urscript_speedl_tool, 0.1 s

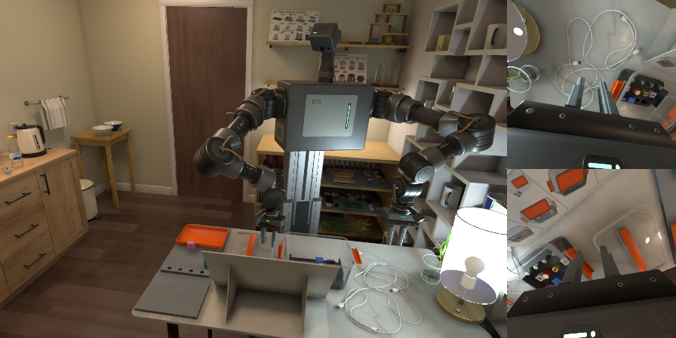R 81 677 987, 0 100 0, -88 0 48, 32. L 523 605 905, -3 100 -9, -100 -3 5, 26. Base. Camera 838, 1 36 93, 100 -3 0

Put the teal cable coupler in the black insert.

speedl(in_tool([0.125, 0.200, 0.013, 0.01, 0.01, 0.35]), a=5) # right
rq_move(181) # right
speedl(in_tool([0.000, 0.000, 0.000, 0.00, 0.00, 0.00]), a=5) # left
rq_move(194) # left
set_base([0.000, 0.000, 0.00])
